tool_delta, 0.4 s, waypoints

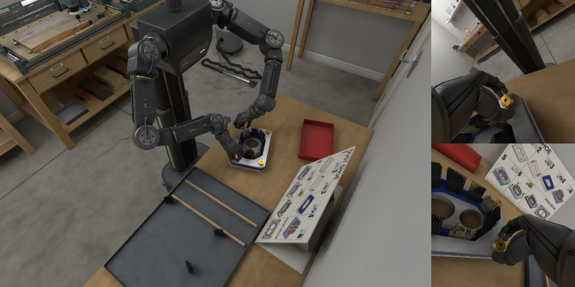R 35 969 710, 1 100 0, 73 0 -68, 31, tips 12 18 104, 20 61 105, 5 61 105, -8 34 55, -18 33 50. L 88 970 894, 0 100 0, 99 0 -15, 31, tips 13 -17 104, 20 -61 105, 5 -61 105, -9 -34 56, -18 -33 50. Base. Camera 1873, -4 78 63, 100 5 0

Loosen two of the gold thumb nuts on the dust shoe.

R499500500500500500487t500507500i500493500m501491500r500500500l500500500 L500500500500500500485t500493500i500509500m500510500l500500500 B500500500
